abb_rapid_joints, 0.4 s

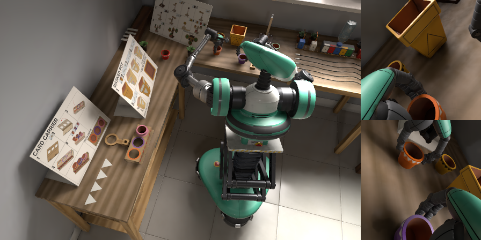R joints 78 22 -53 94 50 -79 16, 611 10 808, 1 -1 -100, 78 63 0, 52, tips 16 12 124, 24 78 126, 6 79 125, -9 41 58, -21 41 53. L joints 83 40 -54 83 64 -69 6, 687 173 806, 0 0 -100, -88 48 0, 52, tips 15 -12 124, 24 -78 125, 6 -79 125, -10 -41 58, -22 -41 53. Torso joints 114. Base. Camera -815 358 2153, 56 3 -83, 4 -100 0
T_ROB_R: MoveAbsJ [77.5,21.7,-53.0,94.0,49.6,-78.5,16.1], vmax, fine, tool0;
T_ROB_R: g_MoveTo 52.1;
T_ROB_R: Set_thumb [15.6,11.7,124.4];
T_ROB_R: Set_index [23.6,78.2,125.5];
T_ROB_R: Set_middle [6.2,79.3,125.3];
T_ROB_R: Set_ring [-9.4,40.8,57.8];
T_ROB_R: Set_little [-21.4,40.7,52.8];
T_ROB_L: MoveAbsJ [82.8,40.0,-54.2,82.9,64.5,-68.5,5.6], vmax, fine, tool0;
T_ROB_L: g_MoveTo 51.8;
T_ROB_L: Set_thumb [14.7,-11.7,124.3];
T_ROB_L: Set_index [23.5,-77.8,125.2];
T_ROB_L: Set_middle [6.4,-79.3,124.9];
T_ROB_L: Set_ring [-9.7,-41.2,58.2];
T_ROB_L: Set_little [-21.5,-41.1,53.1];
Set_torso [113.6];
Set_base [0.0,0.0,0.0];

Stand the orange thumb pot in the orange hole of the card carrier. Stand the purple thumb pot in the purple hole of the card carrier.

T_ROB_R: MoveAbsJ [81.6,17.0,-52.8,92.8,50.1,-82.5,18.0], vmax, fine, tool0;
T_ROB_R: g_MoveTo 37.6;
T_ROB_R: Set_thumb [16.3,26.4,122.6];
T_ROB_R: Set_index [22.7,70.3,124.6];
T_ROB_R: Set_middle [6.2,71.4,123.1];
T_ROB_R: Set_ring [-10.0,43.1,55.8];
T_ROB_R: Set_little [-21.6,42.2,50.7];
T_ROB_L: MoveAbsJ [84.3,44.2,-51.4,89.1,67.1,-73.5,7.2], vmax, fine, tool0;
T_ROB_L: g_MoveTo 36.9;
T_ROB_L: Set_thumb [15.3,-27.1,122.5];
T_ROB_L: Set_index [22.6,-70.8,124.2];
T_ROB_L: Set_middle [6.4,-71.2,123.3];
T_ROB_L: Set_ring [-9.7,-42.2,56.2];
T_ROB_L: Set_little [-21.5,-42.1,51.1];
Set_base [0.1,0.0,0.0];
